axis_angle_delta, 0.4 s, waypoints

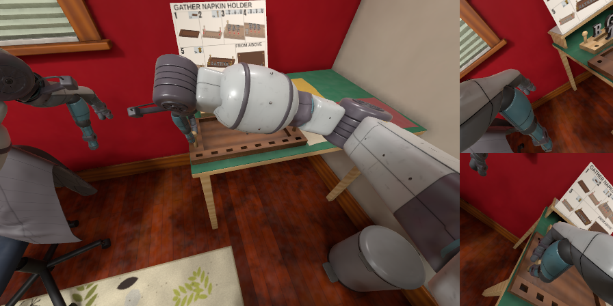R 697 15 86, 0 -8 -100, 100 1 0, 10, tips 22 38 153, 30 64 154, 6 74 155. L 730 279 135, 0 0 -100, -100 0 0, 119, tips 22 14 152, 30 -130 154, 6 -130 154. Base. Camera 256 -18 461, 65 -15 -75, -23 -97 0

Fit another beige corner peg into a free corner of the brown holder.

right position: 0.0 0.0 -0.6; gripper: 0.0; thumb: 0.0 0.9 -0.2; index: 0.0 -0.2 -0.1; middle: 0.0 -0.7 -0.3
left position: 0.0 0.0 0.0
base: 0.1 0.0 0.0
